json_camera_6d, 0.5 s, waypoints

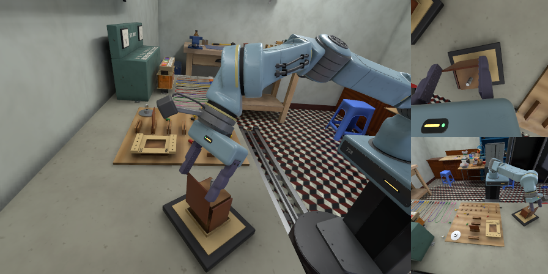R -32 58 358, -49 86 13, -62 -45 65, 65. Base. Camera 377, 9 -86 -51
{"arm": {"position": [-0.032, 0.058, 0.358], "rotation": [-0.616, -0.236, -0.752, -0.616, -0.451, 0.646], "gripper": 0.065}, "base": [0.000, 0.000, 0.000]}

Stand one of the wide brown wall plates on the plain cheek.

{"arm": {"position": [-0.033, 0.067, 0.365], "rotation": [-0.623, -0.226, -0.749, -0.616, -0.448, 0.648], "gripper": 0.055}, "base": [0.000, 0.000, 0.000]}
